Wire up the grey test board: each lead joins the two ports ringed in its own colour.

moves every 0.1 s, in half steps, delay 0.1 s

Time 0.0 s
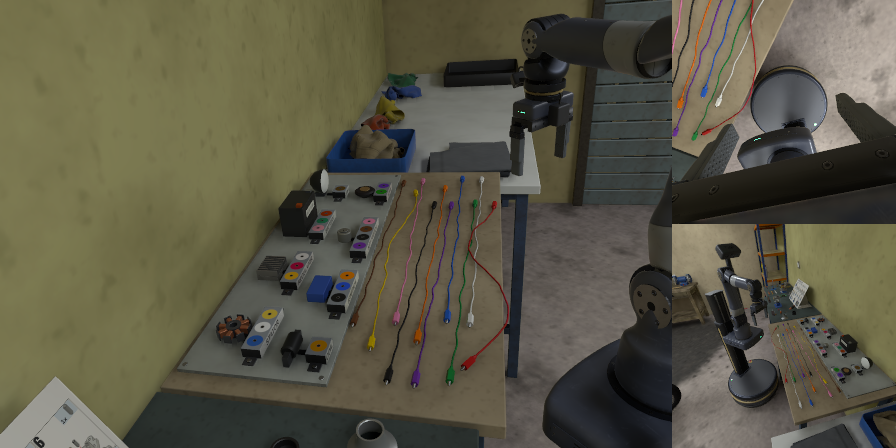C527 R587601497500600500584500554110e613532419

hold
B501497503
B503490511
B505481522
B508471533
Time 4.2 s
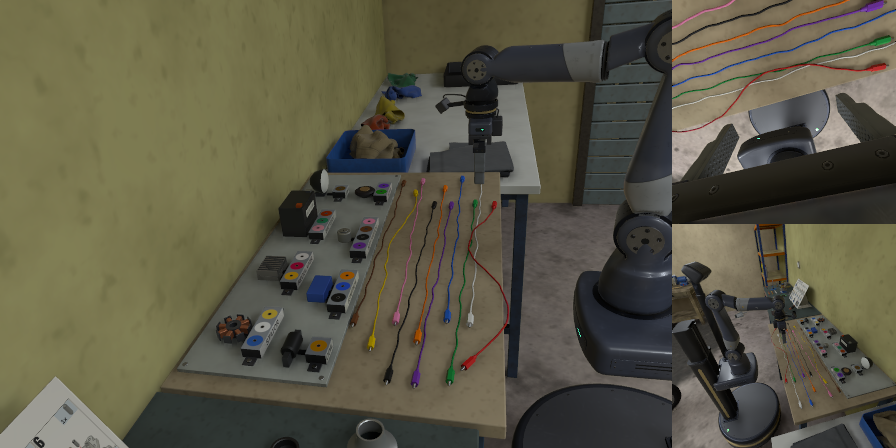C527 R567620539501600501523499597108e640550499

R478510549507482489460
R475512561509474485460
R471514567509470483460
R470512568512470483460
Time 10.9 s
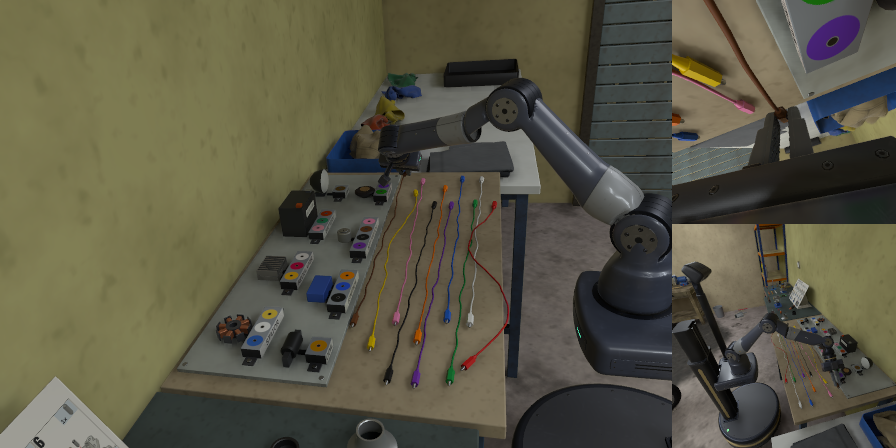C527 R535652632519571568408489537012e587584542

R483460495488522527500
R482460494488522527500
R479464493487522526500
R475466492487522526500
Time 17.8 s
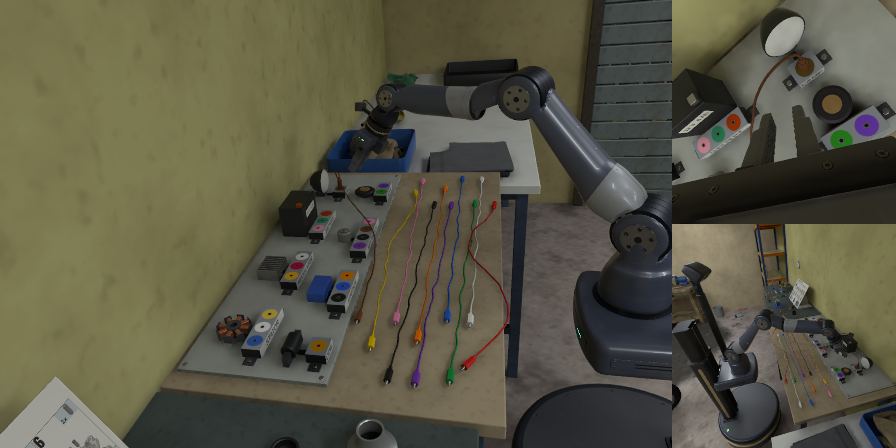C527 R498636599454587516558516580021e591577537

R503492398470520485500
R502498401470520485500
R501500399469520487500
R502500403470520485500
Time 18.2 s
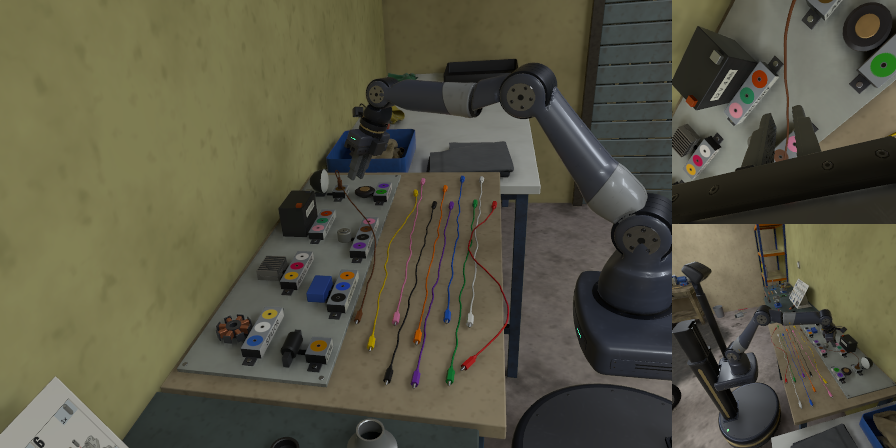C527 R498634578465594502572525565021e590574530

R502500401470520485500
R501498399469520487500
R504498402470520488500
R503500405472518487500
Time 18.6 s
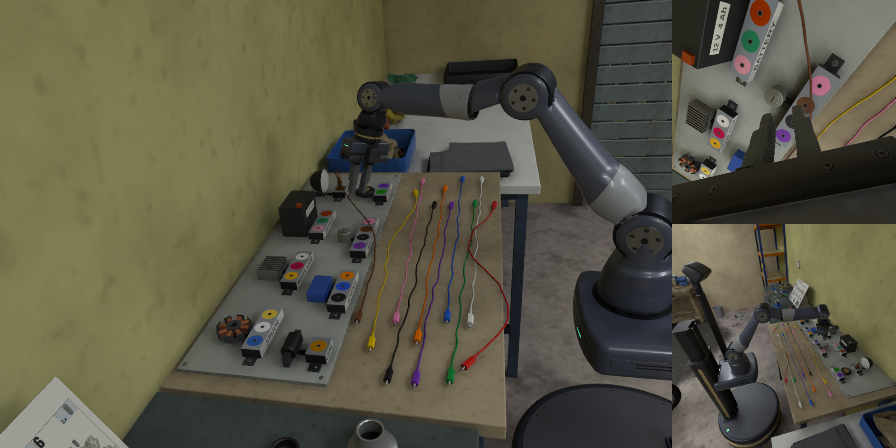C527 R498635556474596486583530546021e588573525

R501500402470518485500
R501500402469520487500
R501500402469520487500
R502500403470520488500
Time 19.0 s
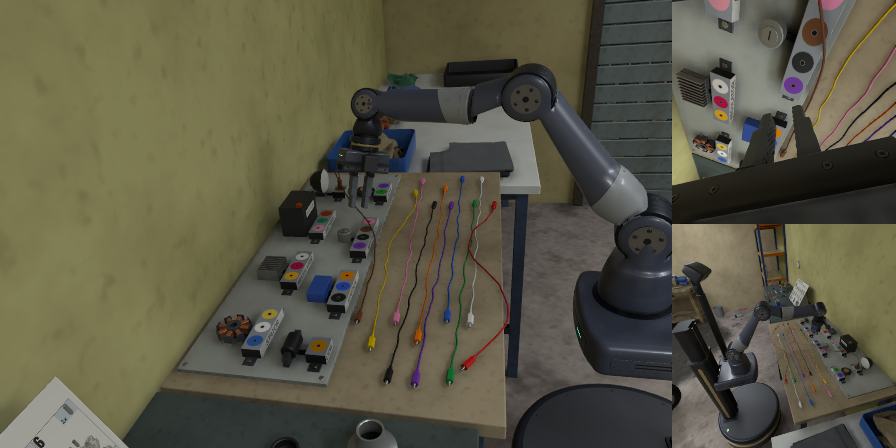C527 R498635535480593469592529527021e587572520

R502502403469520487500
R501500405469520487500
R500508408472520487500
R500520408472520487500
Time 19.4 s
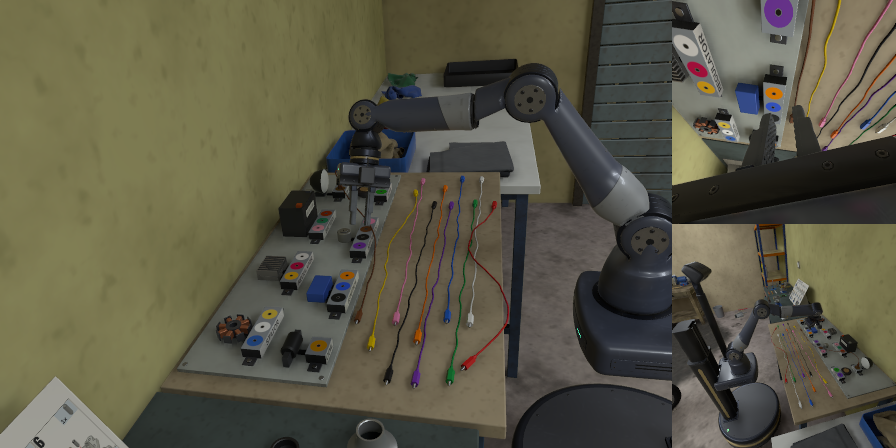C527 R498636514484586451597522506021e587571516

R499534416470520488500
R499548422469520487500
R496554431470520485500
R496560437472520487500
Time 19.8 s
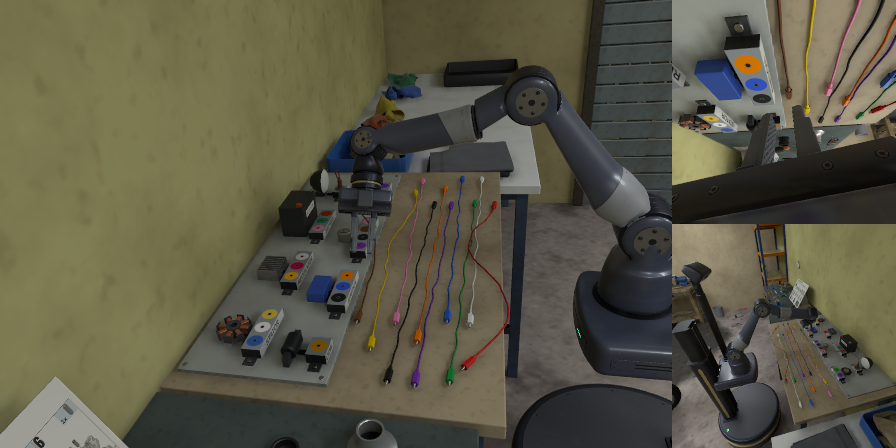C527 R498644496483575436599511488021e584573513

R497554451474516490500
R498538468482512494500
R501522482489508496500
R502506493
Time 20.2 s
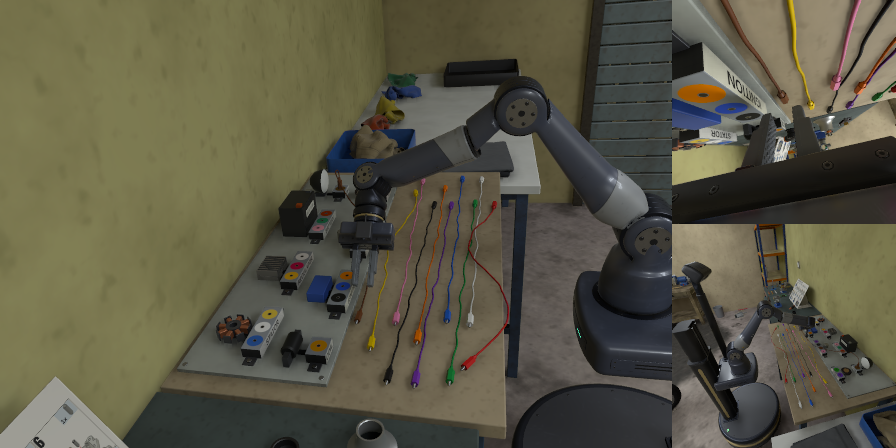C527 R496655486481565426597501475021e580577512

hold
hold
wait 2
R498502488
R494508474
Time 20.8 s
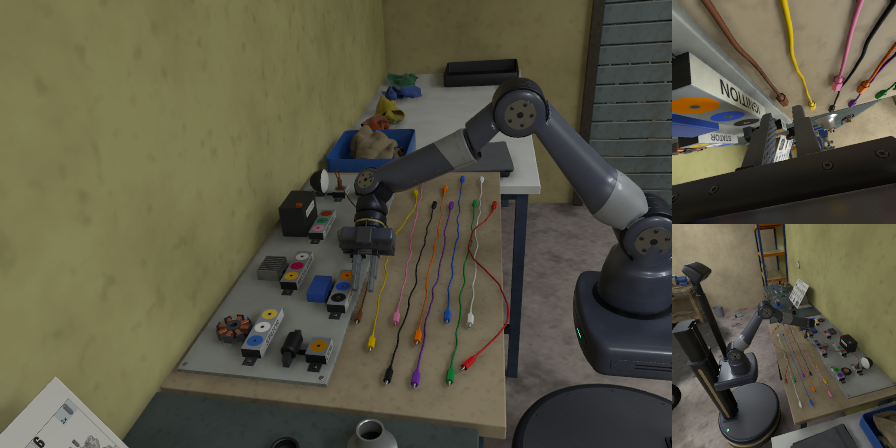C527 R496656485480564426597500475021e579577512

R492516461499498498500
R489518455
R490518462
R497516477
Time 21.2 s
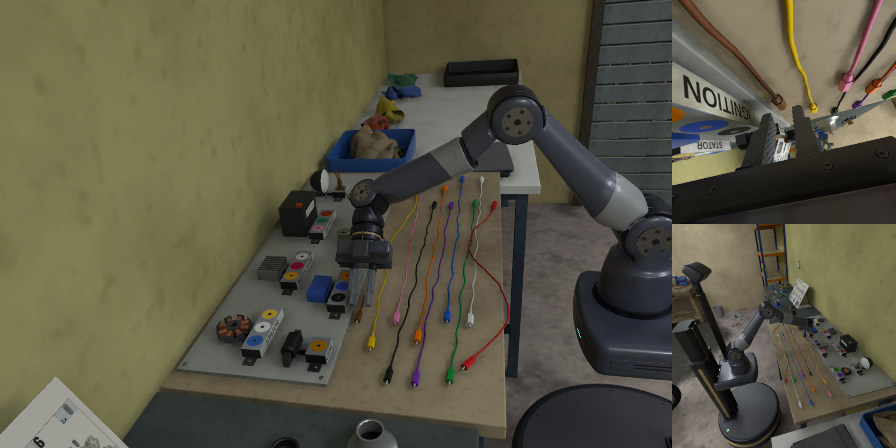C527 R494660476482564425597499476021e576580508

R507510489
R516502495
R520498497
R520498497
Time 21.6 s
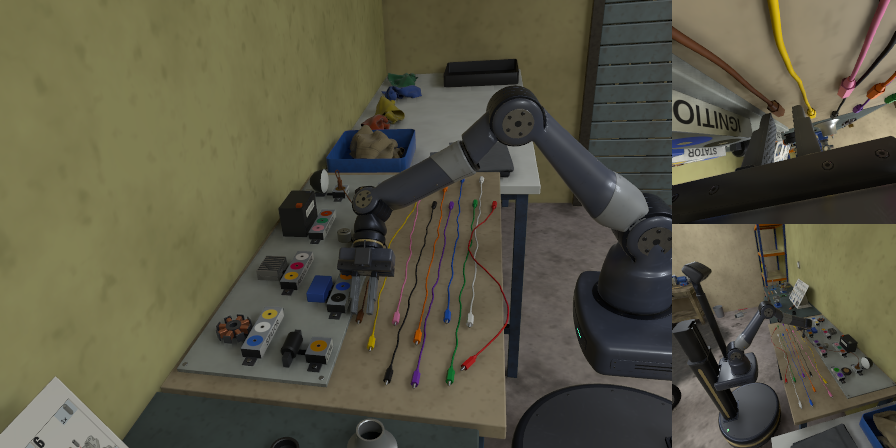C527 R496661474482564425597500476021e577578507

R512504498
R501508502
R498508501
R498504501
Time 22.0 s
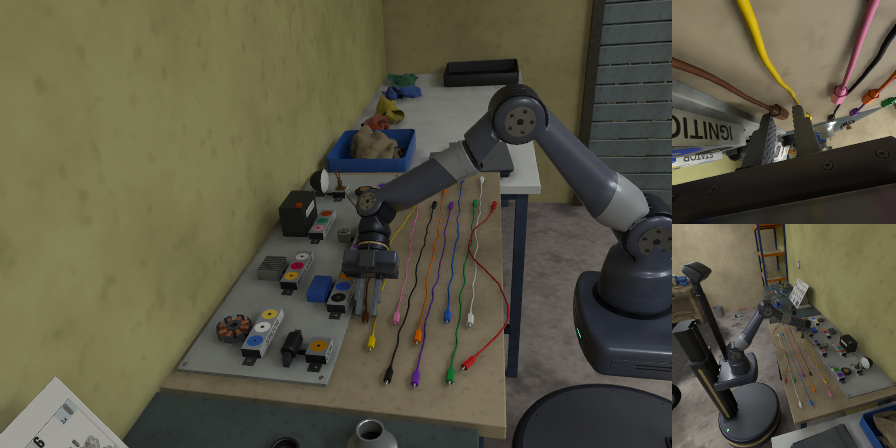C527 R497663474482564425597499476021e577579507

hold
hold
R501502502501500502478
hold
hold
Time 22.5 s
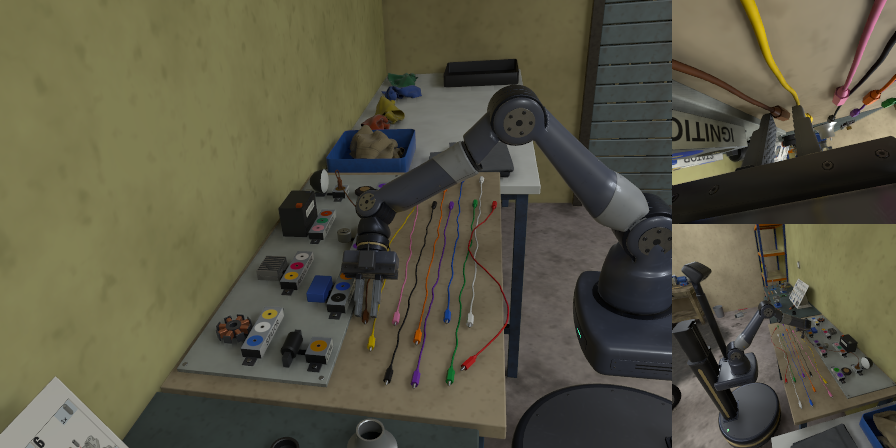C527 R497663474482564425597500476013e577579507

hold
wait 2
R501486504
R502470509504498502500
R503450513509492505500
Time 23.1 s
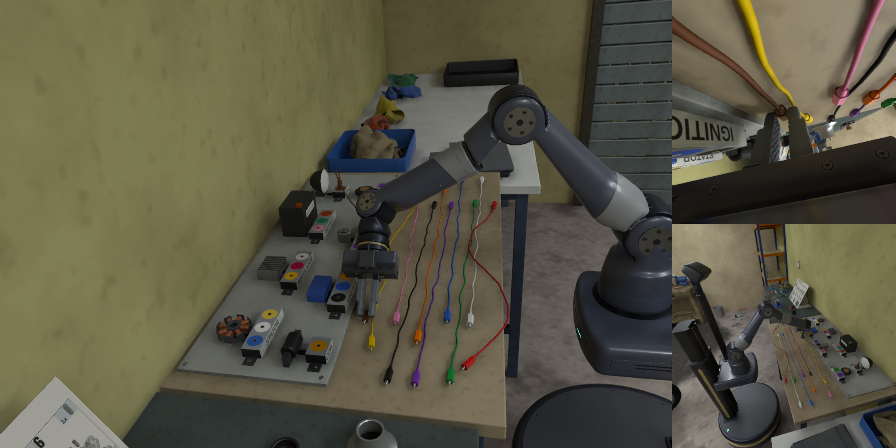C527 R497661474482564426597500476012e578577507

R503438516516486510500
R502436522523482512500
R503440526526480513500
R505444532526480513500
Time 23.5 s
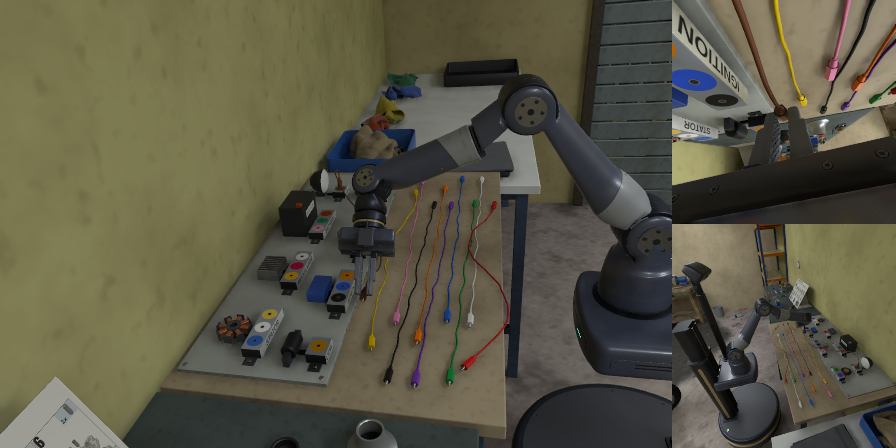C527 R497649478484573433599510487012e583572506

R506448539527480514500
R508458548527480514500
R510468554527478514500
R509476557527478514500
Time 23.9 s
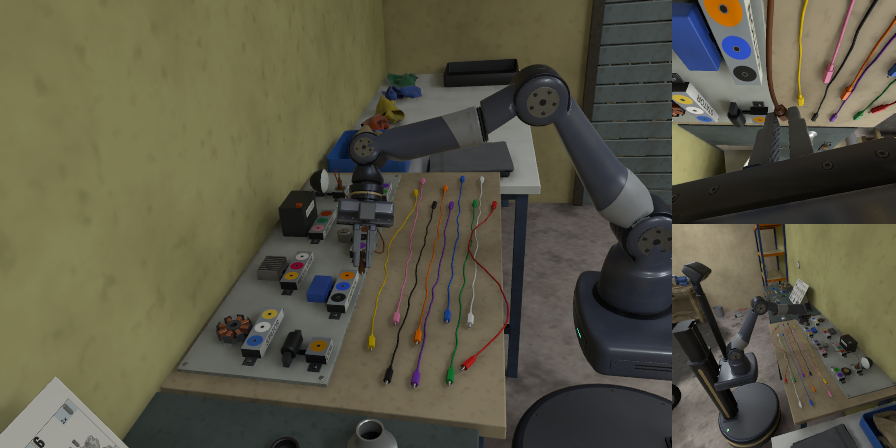C527 R498639487485583446598521506012e588569507

R509482559527480514500
R511488558527480514500
R512492560527478514500
R510494561527478514500
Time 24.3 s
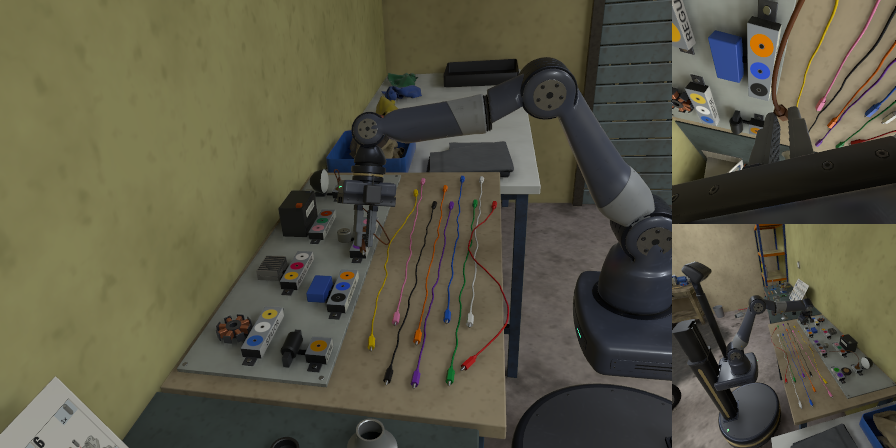C527 R500636500483591461592529526012e592566508

R509494559527480514500
R511494558528480516500
R513494558528480516500
R513494558527480514500
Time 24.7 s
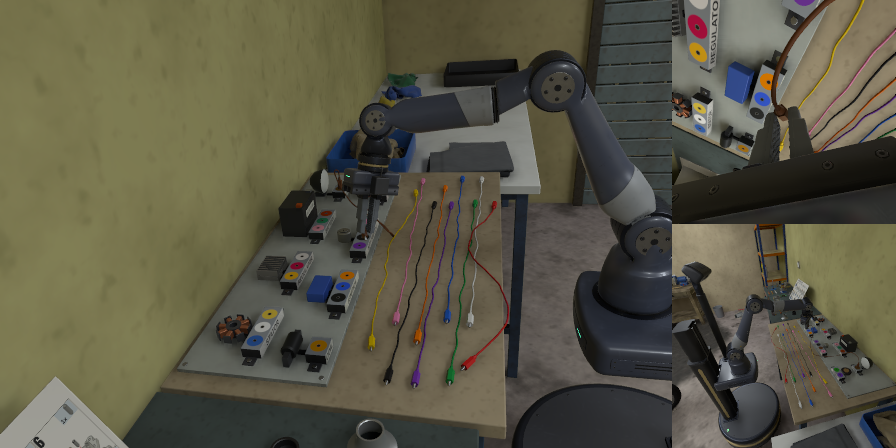C527 R501635513477595477583531546012e597563508

R511494558527480514500
R511494558527480514500
R511494558527480514500
R513496558527478514500
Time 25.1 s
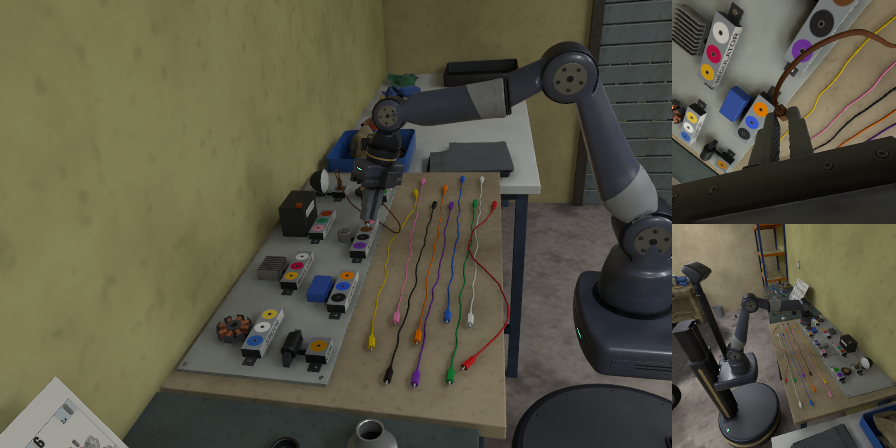C527 R504634526469595492571529564012e602561509

R513496558527478514500
R512496560527480514500
R512496557527480514500
R511502558527480514500
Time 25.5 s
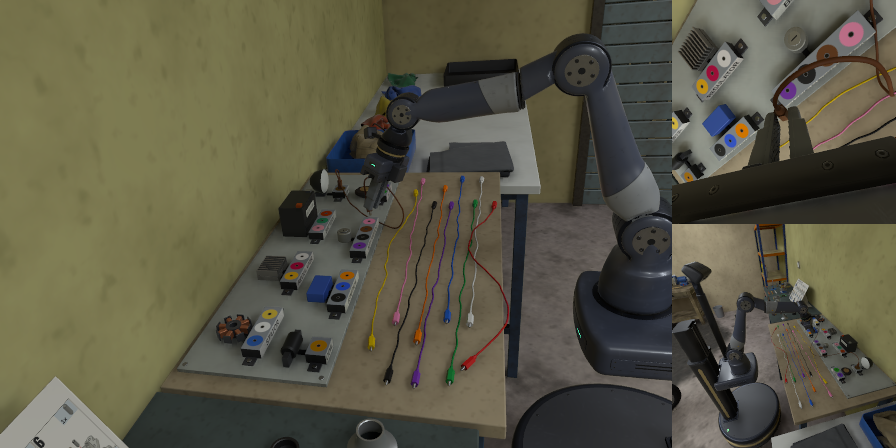C527 R506633538459591505556521580012e608558510

R508510558527480514500
R503522552527480514500
R499532544527480514500
R495542535525482516500
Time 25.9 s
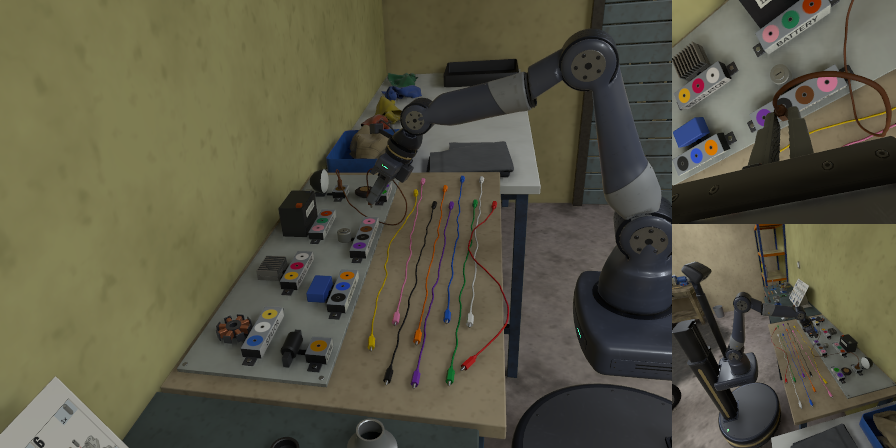C527 R507636549449585514543511590012e610557511

R492550525521484514500
R491546515515490509500
R491536507508494504500
R494518502
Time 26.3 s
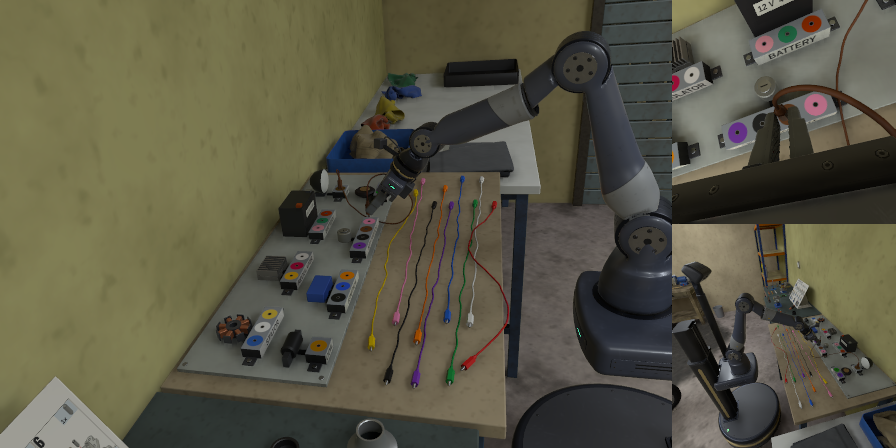C527 R504647555439577521531499595012e606559514

hold
R502498499
hold
R502500499
R498508501501502502500
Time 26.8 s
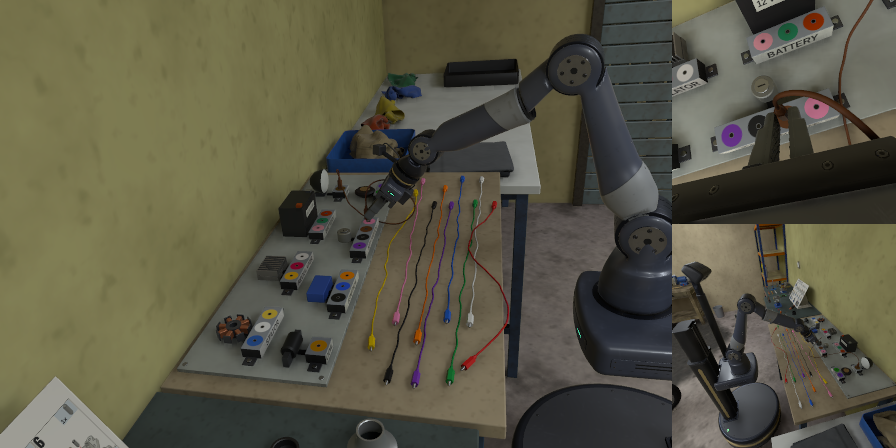C527 R504649555439577521530499595012e605560514

R496516501
R497518500501502502500
R498514501
R500512500
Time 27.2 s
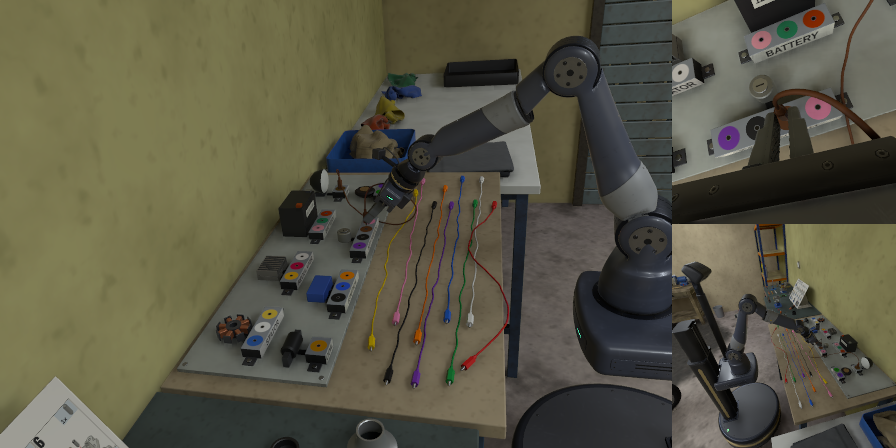C527 R503652555439576522532498595012e603561515

R500510500
R498508501
R497508502
R500510503
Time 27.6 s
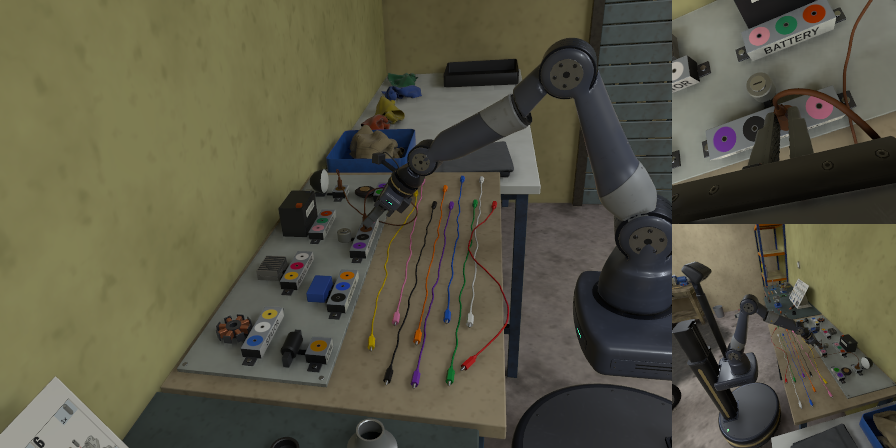C527 R502654555439576522532498595012e602562515

R501516502
R503524500
R503526500
R504526499
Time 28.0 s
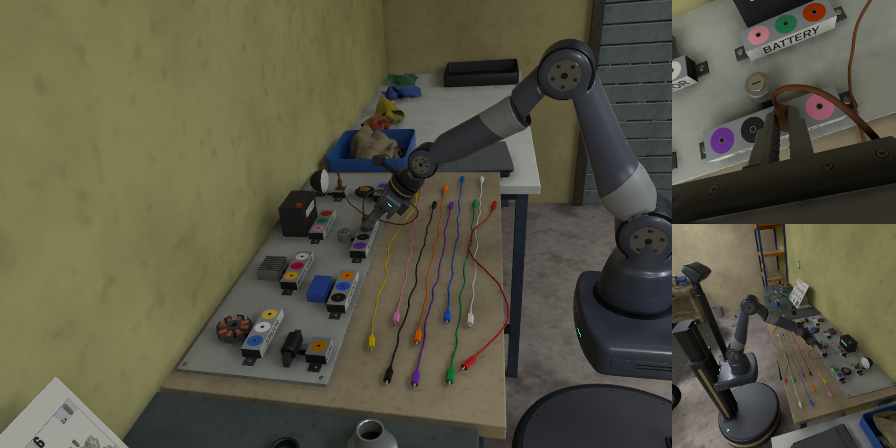C527 R502655555437574523532498595012e601562515

R504530499
hold
R503524500
hold
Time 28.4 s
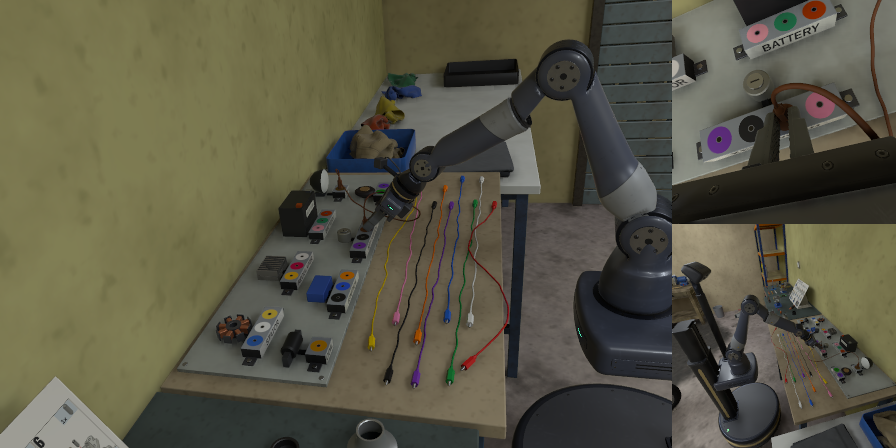C527 R502656555437574523532498595012e601562516

hold
R503510500
R503498500
R503496500
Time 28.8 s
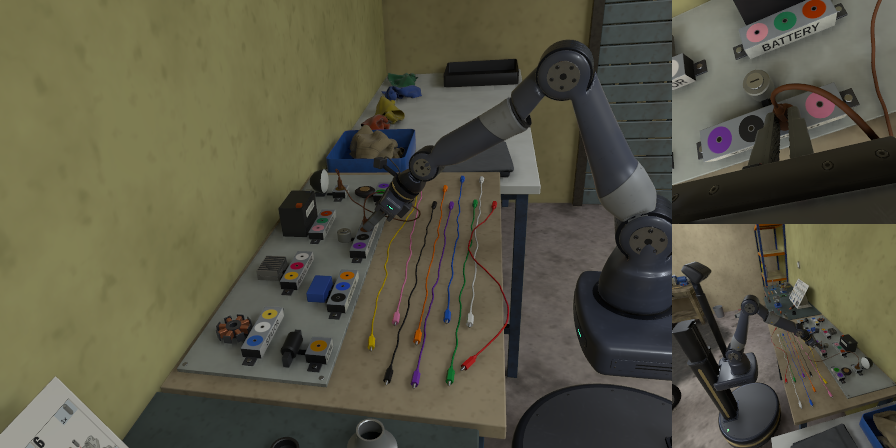C527 R502656555438575522532498595012e601562516

hold
hold
R503496500500500500510
R503496500500500500509
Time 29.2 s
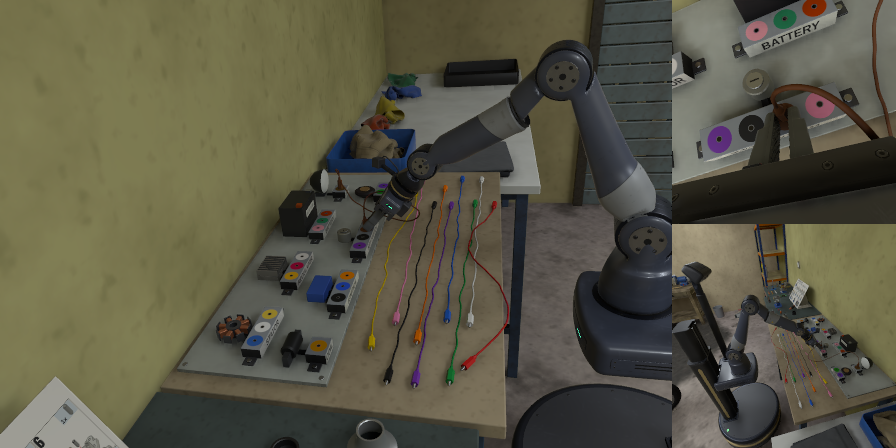C527 R502656555439576522532498595013e601562515

hold
hold
R506492498
R516480495
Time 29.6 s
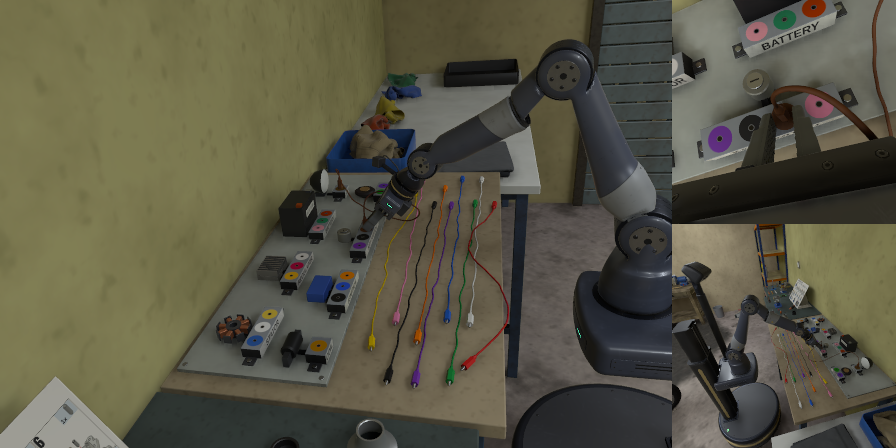C527 R503656555439576522532498595021e601562515

R525468490497502500500
R533456484492506496500
R534450473485512491500
R531448465479518486500
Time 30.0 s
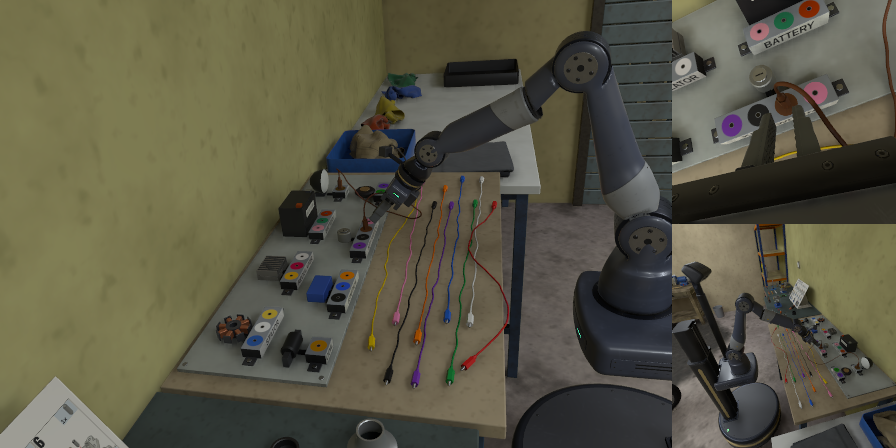C527 R509647551442579520536503593021e610557511

R522452457472520484500
R510458448472520484500
R501466440472522484500
R496474437472522484500
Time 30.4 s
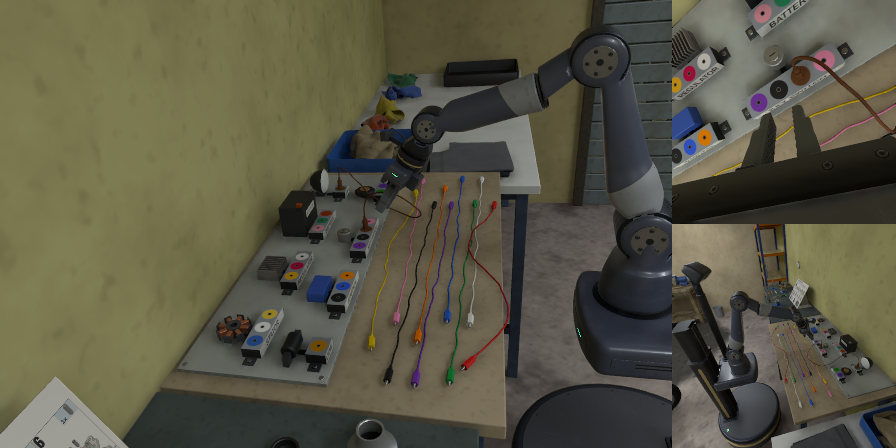C527 R512637540455589511552516584021e613556508

R493482437472520484500
R492488432469520484500
R492494432470520485500
R491498431470522485500
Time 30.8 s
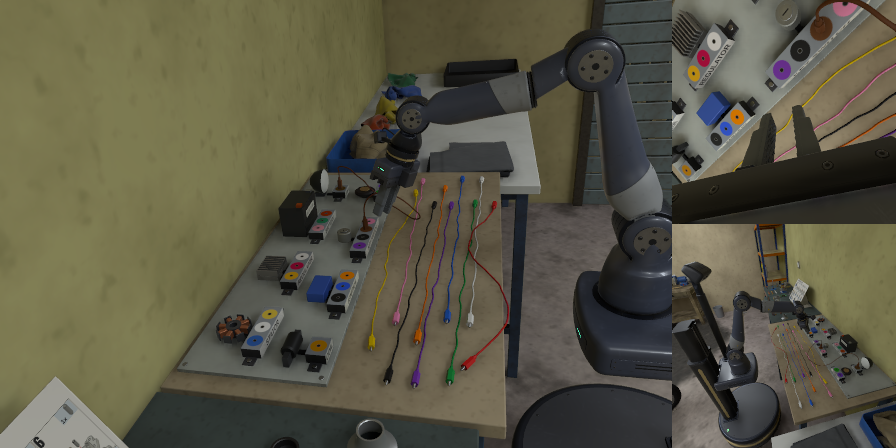C527 R510635526467594498567525570021e609557507

R491498431472522484500
R492500435472520484500
R493502434470520485500
R492502435470522485500
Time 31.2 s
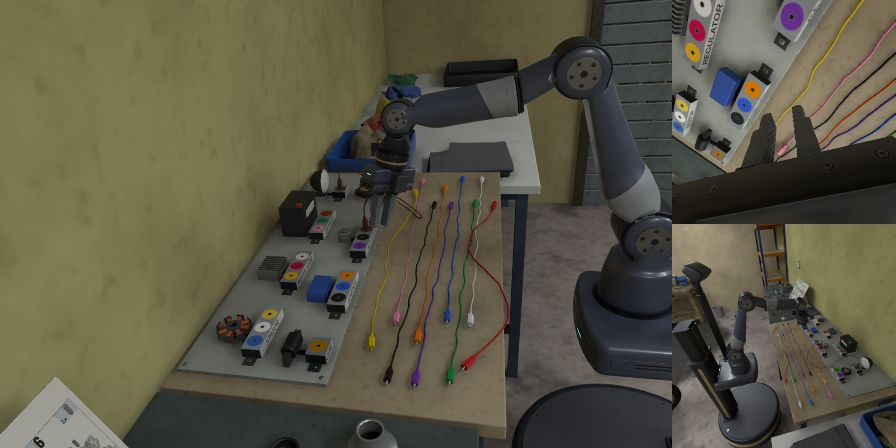C527 R508635511477596482580529552021e603560506

R492500432472522484500
R492502432472520484500
R490504433470520485500
R492506435470522485500
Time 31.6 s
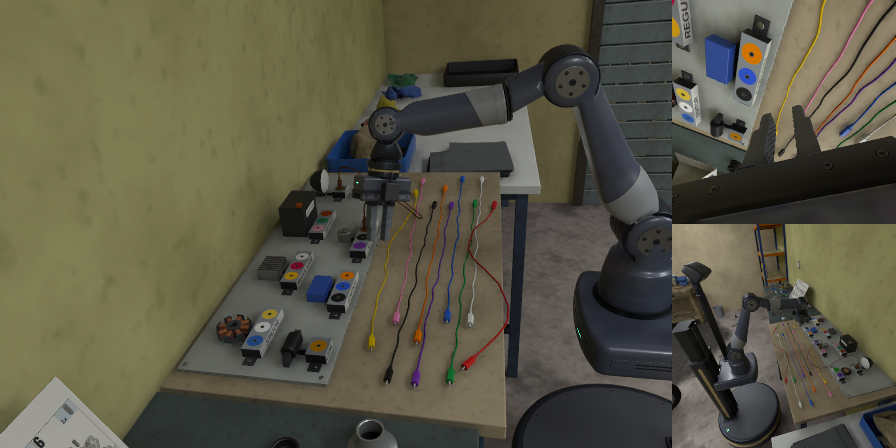C527 R506635496484592465591528532021e597563505

R491508438470522485500
R491514438470522485500
R492522439472520484500
R492528445472520484500
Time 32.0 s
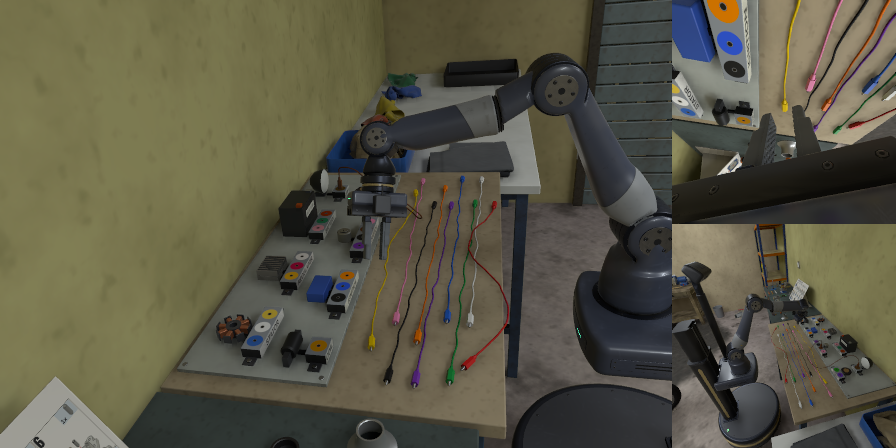C527 R504639482488585448597521511021e592566504

R493534449470522485500
R494540454472522487500
R493546457473522486500
R492546458472520484500
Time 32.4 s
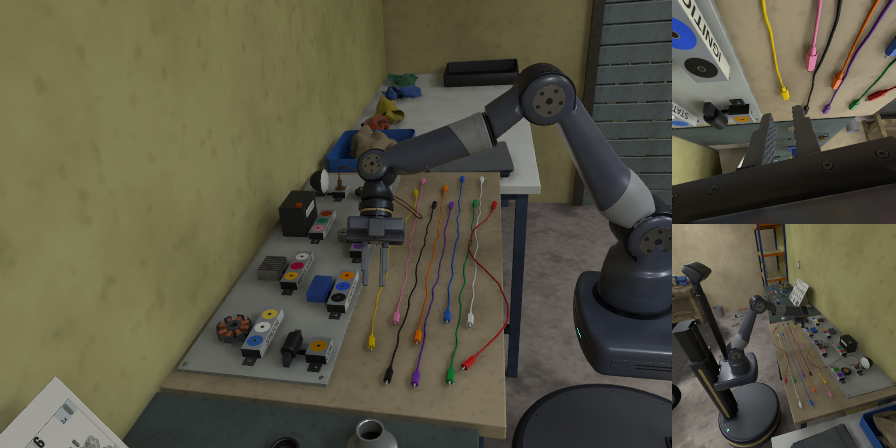C527 R502648471487574434599510491021e586570503

R494542464474518487500
R497534471483514491500
R499520483491508495500
R501508494
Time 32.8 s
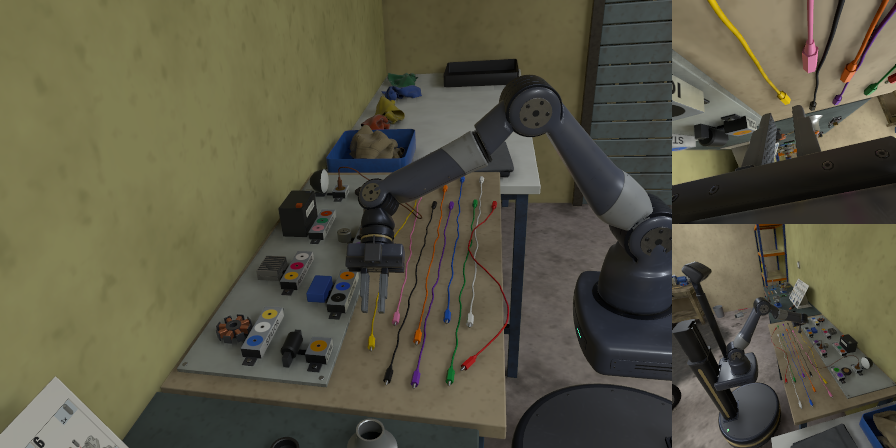C527 R500656465485565425598500480021e581574503

hold
hold
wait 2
R502496503
hold
